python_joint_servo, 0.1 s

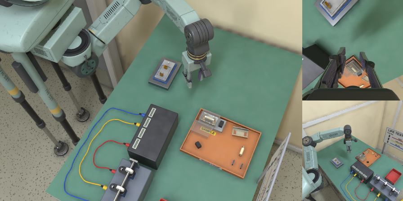R joints -69 115 73 102 61 100 3, 664 90 137, -1 0 -100, 67 74 -1, 37. Torso joints 576. Base. Camera 870 -547 1118, -27 43 -86, 90 43 -7
arm.servo_j([-1.201, 2.003, 1.274, 1.777, 1.073, 1.753, 0.044])
arm.gripper.move(0.037)
torso.move(0.576)
base.move(0.000, 0.000, 0.000)

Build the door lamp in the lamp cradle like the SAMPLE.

arm.servo_j([-1.114, 2.033, 1.337, 1.687, 1.077, 1.727, -0.093])
arm.gripper.move(0.032)
